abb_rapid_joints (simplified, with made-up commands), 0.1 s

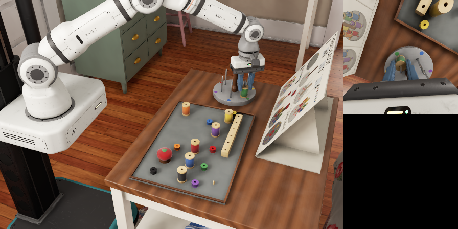R joints -32 55 64 0 60 90, 645 367 842, 0 0 -100, -85 -52 0, 26. Torso joints 451. Base. Camera 841 -811 1595, -31 74 -60, 93 36 -3
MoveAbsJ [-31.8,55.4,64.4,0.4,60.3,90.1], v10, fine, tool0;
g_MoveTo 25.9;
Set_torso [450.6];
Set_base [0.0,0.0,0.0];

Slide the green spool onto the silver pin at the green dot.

MoveAbsJ [-31.8,55.5,64.3,0.4,60.4,90.2], v10, fine, tool0;
g_MoveTo 40.9;
Set_base [-0.1,0.0,0.0];
